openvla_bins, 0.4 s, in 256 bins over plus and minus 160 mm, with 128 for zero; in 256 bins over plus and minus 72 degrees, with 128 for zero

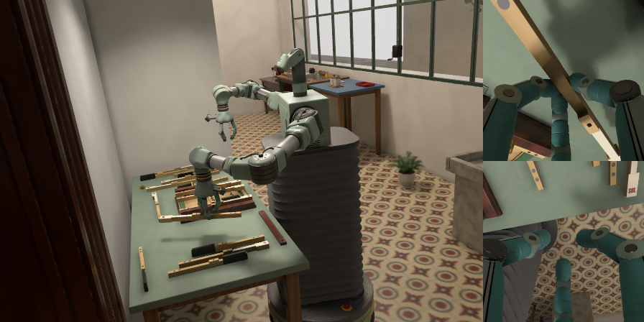R -78 -125 2157, 12 94 31, 45 -33 83, 32, tips 0 -24 147, 20 12 147, -21 12 146. L -125 212 1581, 12 94 31, -13 33 -94, 7, tips 0 15 146, 5 -8 143, -5 -8 143. Base. Camera 771, -12 -94 -31

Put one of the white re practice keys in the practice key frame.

128 128 128 128 128 128 57 128 128 128 128 128 128 128 128 128 123 107 145 133 173 142 8 128 128 128 128 128 128 128 128 128 128 128 128
